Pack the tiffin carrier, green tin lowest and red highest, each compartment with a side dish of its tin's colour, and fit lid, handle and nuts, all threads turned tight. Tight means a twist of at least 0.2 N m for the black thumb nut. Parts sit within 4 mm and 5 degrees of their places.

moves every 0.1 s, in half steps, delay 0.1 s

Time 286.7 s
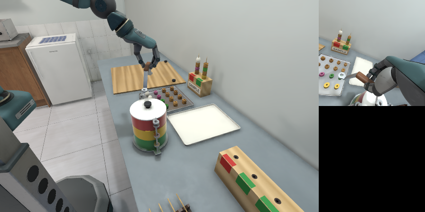C535 R486558403501599513600500496013t516532623i523560625m506560625e374480387

B447497558
B456498548
R500500500 B467498535
Rt500513496 B479499524
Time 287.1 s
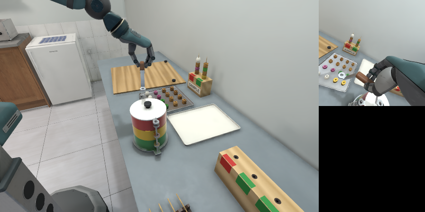C535 R481558405499599513599500511013t516532623i523560625m506560625e373480370

R499500502 B490499510
R500500500 B493499504
B486499506
B473499511
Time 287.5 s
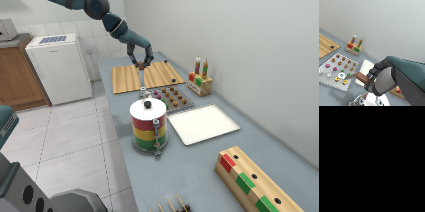C535 R480558406498599512599500515013t515532624i523560625m506560625e373480365

R502498494 B460499514
B450499517
B443499520
B437498523
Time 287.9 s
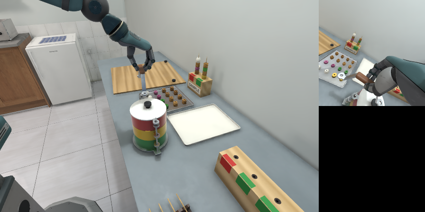C535 R482558395498599512598500520013t515532624i523560625m506560625e376480352

B433498526
R500500500 B432498526
B433498524
B437498523
